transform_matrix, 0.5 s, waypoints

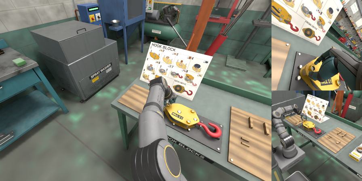R 471 269 71, -1 0 -100, 81 -59 -1, 15, tips 12 20 104, 13 59 105, 6 37 56. Base. Camera 9 204 590, 61 38 -70, 53 -85 0
matrix: 0.586 0.810 -0.007 0.471 0.810 -0.586 0.003 0.269 -0.001 -0.007 -1.000 0.071; gripper: 0.015; thumb: 0.012 0.020 0.104; index: 0.013 0.059 0.105; middle: 0.006 0.037 0.056
base: 0.000 0.000 0.000

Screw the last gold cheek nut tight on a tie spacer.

matrix: -0.498 0.867 -0.010 0.469 0.867 0.498 0.005 0.267 0.009 -0.006 -1.000 0.069; gripper: 0.016; thumb: 0.013 0.020 0.104; index: 0.013 0.060 0.105; middle: 0.005 0.037 0.062
